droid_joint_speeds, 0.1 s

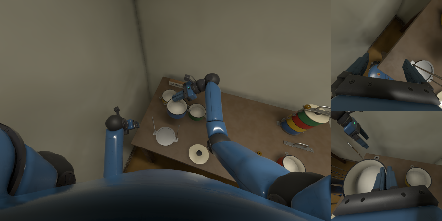R joints -3 25 79 55 -103 98, 558 -14 965, -12 79 -60, 99 15 0, 7. L joints 6 -16 125 1 -90 -172, 396 246 867, 32 1 -95, 24 -97 7, 94. Torso joints 708. Base. Camera 97 5 1617, 50 4 -87, 7 -100 0

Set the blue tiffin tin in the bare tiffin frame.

[-0.25, -0.28, 0.94, 0.09, -0.17, 0.70, 1.00, 0.00, 0.00, 0.00, 0.00, 0.00, 0.00, 0.00, 0.000, 0.000, 0.000, 0.00]
